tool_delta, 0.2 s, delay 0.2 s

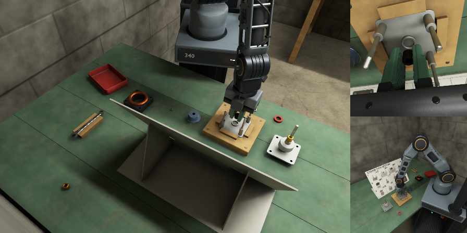R 206 587 542, 0 100 -1, 83 0 -55, 15. Base. Camera 1465, 1 74 67, 100 -1 0

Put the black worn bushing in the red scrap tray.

R469463441500500500485 B500500500
